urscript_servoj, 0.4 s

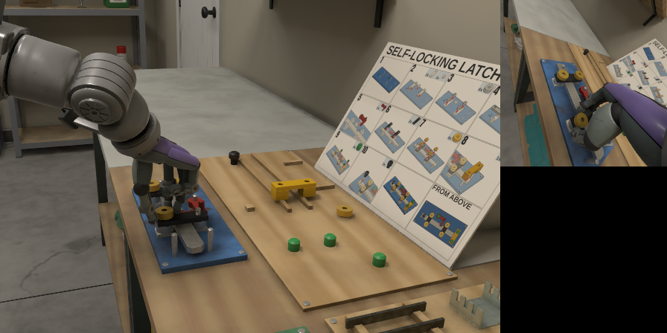R joints -50 74 61 34 -54 -67, 354 501 45, 1 -1 -100, -19 98 -1, 30, tips 15 25 122, 24 69 123, 7 70 123, -8 31 78, -18 32 70. Torso joints 705. Base. Camera 919 89 376, -64 68 -35, 72 69 3
servoj([-0.8651, 1.2888, 0.061, 0.5995, -0.9451, -1.1754])
rq_move(174)
set_thumb([0.015, 0.025, 0.122])
set_index([0.024, 0.069, 0.123])
set_middle([0.007, 0.070, 0.123])
set_ring([-0.008, 0.031, 0.078])
set_little([-0.018, 0.032, 0.070])
set_torso([0.705])
set_base([0.000, 0.000, 0.0000])

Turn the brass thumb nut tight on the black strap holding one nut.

servoj([-0.8309, 1.3099, 0.106, 0.6736, -1.2432, -1.5747])
rq_move(237)
set_thumb([0.015, 0.031, 0.122])
set_index([0.024, 0.061, 0.122])
set_middle([0.007, 0.063, 0.123])
set_ring([-0.009, 0.031, 0.077])
set_base([0.000, 0.000, -0.0002])
